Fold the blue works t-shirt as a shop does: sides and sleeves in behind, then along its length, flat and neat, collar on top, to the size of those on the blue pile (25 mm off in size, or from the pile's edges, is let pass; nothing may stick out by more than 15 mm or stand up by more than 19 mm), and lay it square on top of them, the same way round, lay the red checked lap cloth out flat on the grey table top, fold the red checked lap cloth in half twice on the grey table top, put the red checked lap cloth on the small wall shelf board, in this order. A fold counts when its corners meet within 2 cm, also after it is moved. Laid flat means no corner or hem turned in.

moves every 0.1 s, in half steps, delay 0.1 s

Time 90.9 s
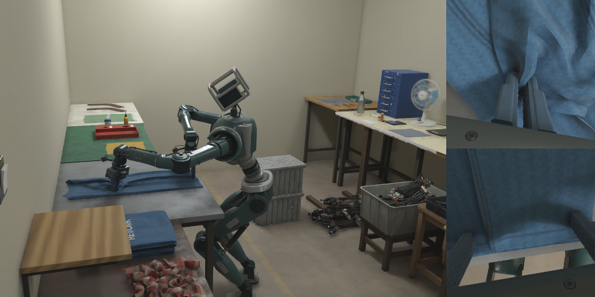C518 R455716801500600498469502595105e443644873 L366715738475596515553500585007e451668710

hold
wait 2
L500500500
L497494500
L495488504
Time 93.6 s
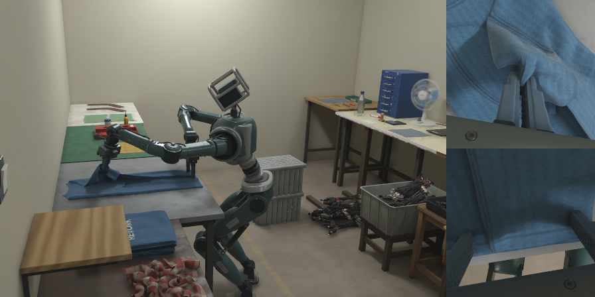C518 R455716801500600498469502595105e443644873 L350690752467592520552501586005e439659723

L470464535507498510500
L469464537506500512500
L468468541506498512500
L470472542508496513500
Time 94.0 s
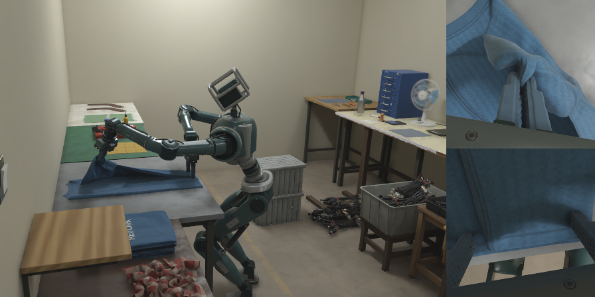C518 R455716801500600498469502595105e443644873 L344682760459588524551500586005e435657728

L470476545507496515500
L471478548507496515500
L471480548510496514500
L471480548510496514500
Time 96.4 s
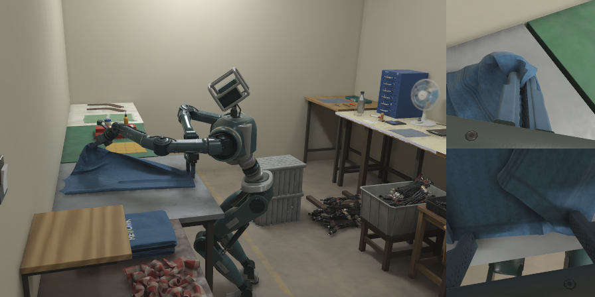C518 R455716801500600498469502595102e443644873 L317683815424558530538500593005e423663762

R501502498498500499503
hold
hold
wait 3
L504498491501500498500
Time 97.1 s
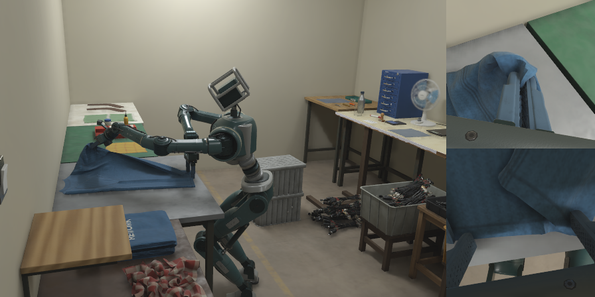C518 R455716801500600498469502595105e443644873 L317683815424558530538500593005e423663762

L511498481500502497500
R503502500 L518498468497504493500e504492463
L522498459497506490500e505490459
L525496454495506489500
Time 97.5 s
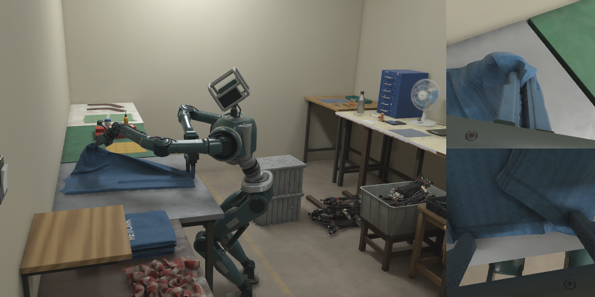C518 R455715801500600498469502595105e443643873 L320683811427561532540500592005e424662755

L524498453494506488500
L522498452495506487500
L520496451495506487500
L518498451492506487500
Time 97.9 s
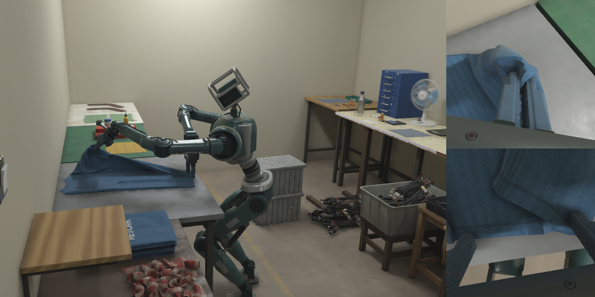C518 R455716801500600498469502595105e443643873 L325682801434568533544499590005e426661748

L516500453492506487500
L515506452494506488500
L513510450494508488500
L514512453494508488500
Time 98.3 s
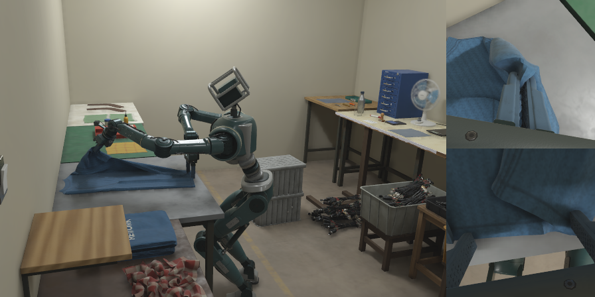C518 R455716801500600498469502595105e443643873 L329682792441574532548500588005e427660745

L514512453493508490500
L512512452493508490500
L512512452495508489500
L512518455494506491500
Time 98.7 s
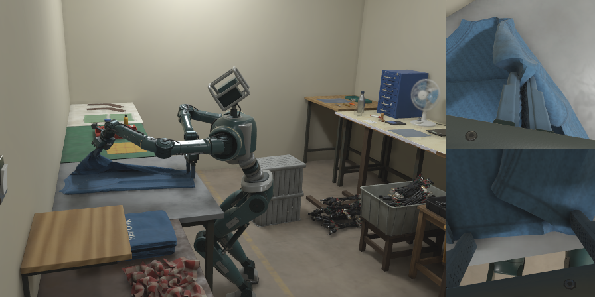C518 R455716801500600498469502595105e443643873 L331685782450580531553500585005e428660742

L513524458494504491500
L513528458493504493500
L513528458495504494500
L512528459496504492500
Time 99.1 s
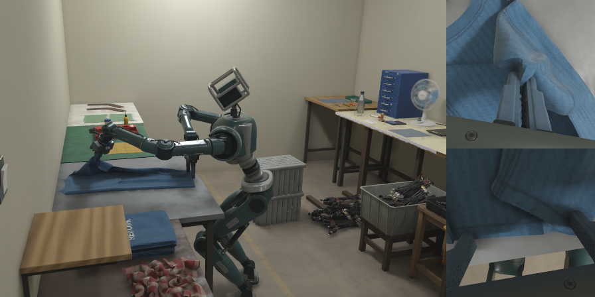C518 R455716801500600498469502595105e443643873 L334689772456585530556500583005e429661739

Re500502503 L512528459496504492500e506500487
L511530461495504494500
L509532463496506495500
L510534465496506495500
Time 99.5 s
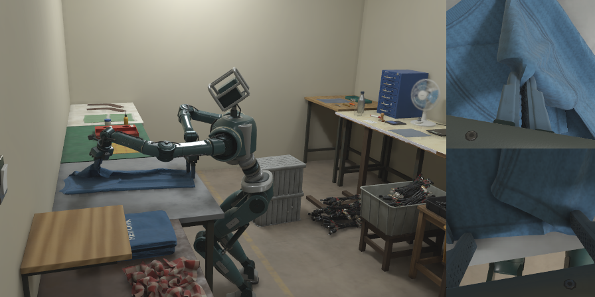C518 R455716801500600498469502595105e443643873 L337697762462588528559500580005e431662735

R500502500 L509536467498504496500
L509536467497504498500
L508536469497504498500
L506528477
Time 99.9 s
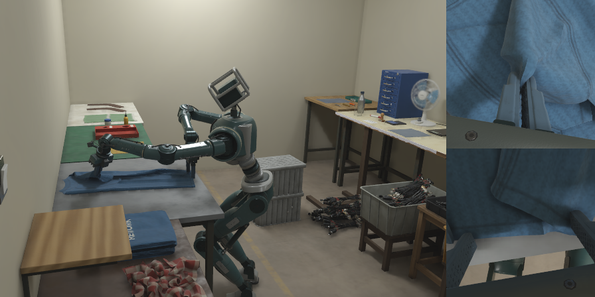C518 R455716801500600498469502595105e443643873 L339703756465589528562500579005e432665733

L503520485
L501510491
hold
hold
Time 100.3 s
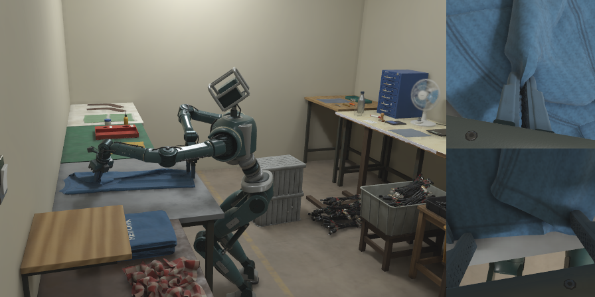C518 R455716801500600498469502595105e443643873 L340708752466590527563500578005e433667731

L500500500
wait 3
R500492500
R500482500501502498497
R498472499503504500500
R494466498503506500486
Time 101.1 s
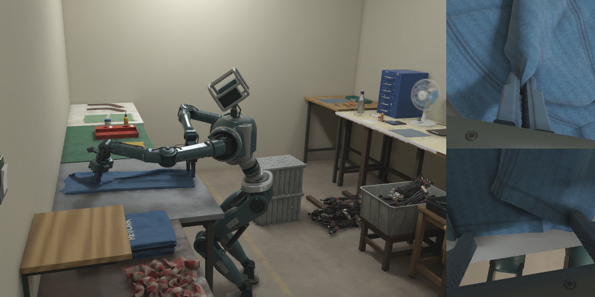C518 R455713801501600498470502595102e443642873 L340708752466590527563500578005e433667731

R486470495502514501500
R479480495500522500485
R477486494500526500500
R476488493500526500485
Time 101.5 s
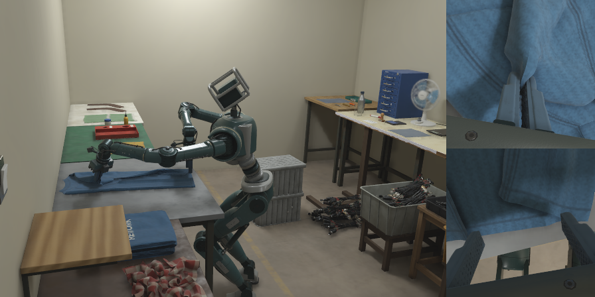C518 R453708800500600499479501598081e444640873 L340708752466590527563500578005e433667731

R476496493500526500500
R476504495500526500485
R476508495500526500500
R477512494500526500487
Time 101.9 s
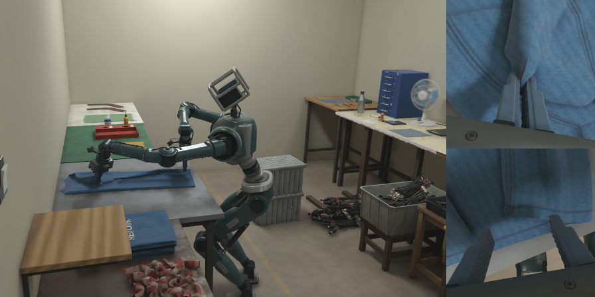C518 R447707798500600499502501600055e444639872 L340708752466590527563500578005e433667731

R477516494500524500500
R479518495500520500500
R488520496500512500500
R496520499
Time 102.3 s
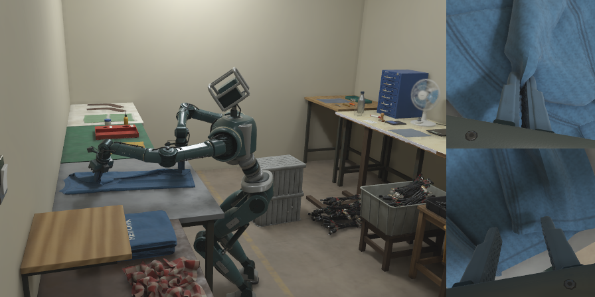C518 R443710797500600499517500599045e444641871 L340708752466590527563500578005e433667731

hold
R500504500
hold
hold
R500502500
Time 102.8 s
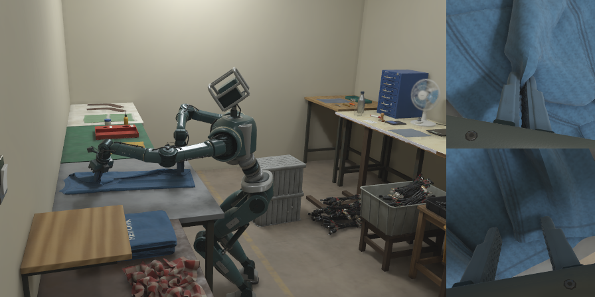C518 R442712797500600500519500598045e443642870 L340708752466590527563500578005e433667731

R500506500
R502512501
R500514503
R500512503
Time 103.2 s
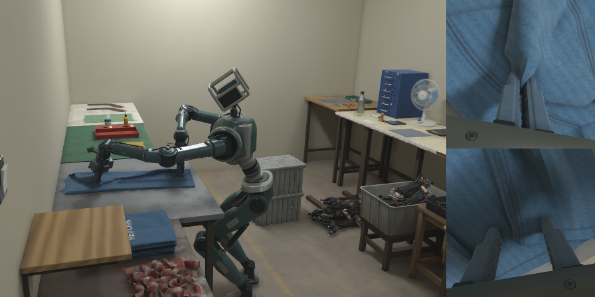C518 R442714797500600500519500598045e443643870 L340708752466590527563500578005e433667731

R500508500
R500504500
hold
hold
R500500503500500500493
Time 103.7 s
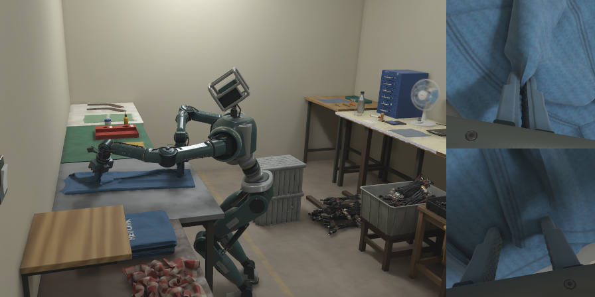C518 R442716797500600500519500598045e443644870 L340708752466590527563500578005e433667731

R500500503500500500485
R499500504
R499500504500500500488
R502500504
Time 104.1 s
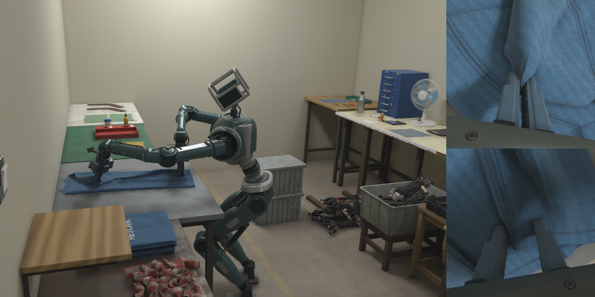C518 R442716798500600500519500598023e443643871 L340708752466590527563500578005e433667731

R502502504500500500491
R500502503
R499500504500500500494
R501500506
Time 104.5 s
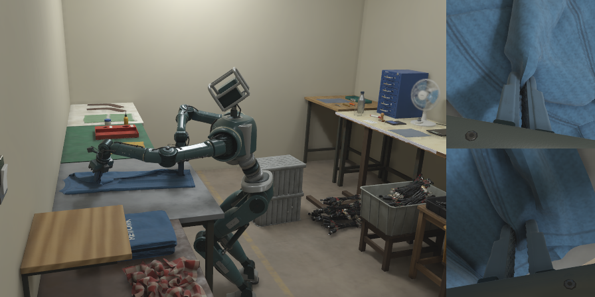C518 R442716799500600500519500598010e443643871 L340708752466590527563500578005e433667731

hold
hold
R499502502500500500495
hold
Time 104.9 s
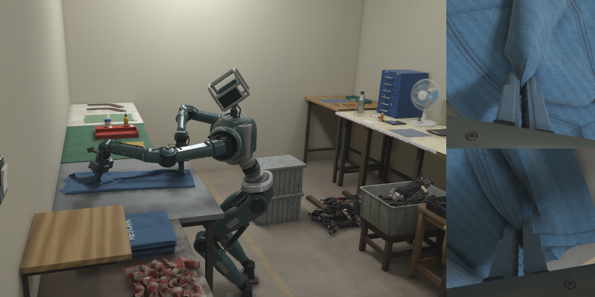C518 R443716800500600500519500598004e443643872 L340708752466590527563500578005e433667731

hold
R502500501
hold
hold
hold
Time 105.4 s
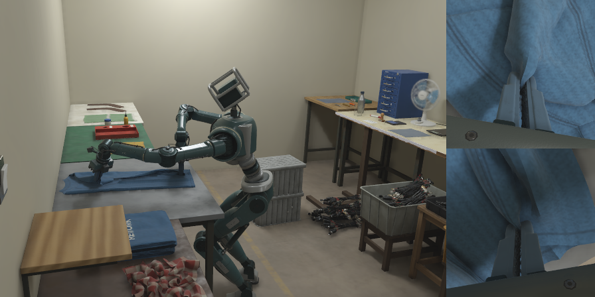C518 R443716800500600500519500598004e443643873 L340708752466590527563500578005e433667731

hold
R499496502500498500500 L499496502
R500490503500496500500 L499492504500502500500
R503482507500494500500 L499486509
R503476510502492501500 L497480510
R509476511502490501500 L495478511
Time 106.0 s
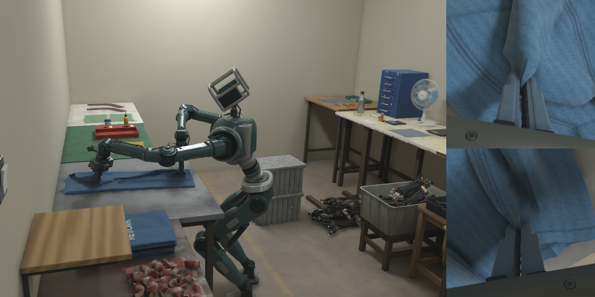C518 R443713801500600500516500599004e443642874 L340706753466590528563500577005e433666732

R514480512500486500500 L495480511
R515482513500484500500 L496480509502502501500
R520484514501482498500 L494482508
R524488512501482498500 L495484507502500501500
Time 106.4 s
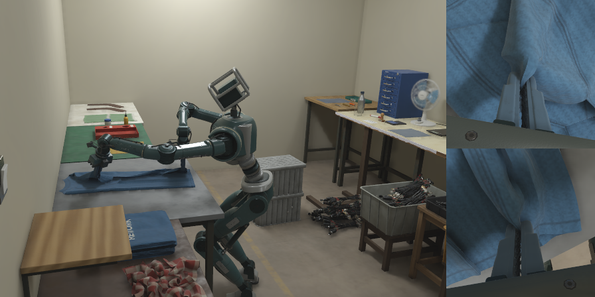C518 R446708804499600500505500600004e443639877 L339701755466590528564500577005e431664735

R523492509500482500500 L497486508
R525496506500480500500 L497488505502500501500
R527498504500480500500 L495492504
R522500503500484500500
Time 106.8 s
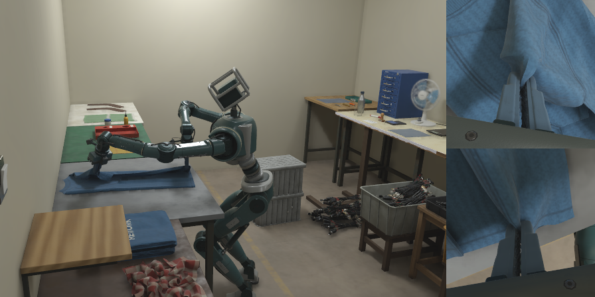C518 R450707805500600500492500600004e444639878 L338699757465589529564500577005e431663735

R515500503500490500500 L499498502
R509500501
hold
hold
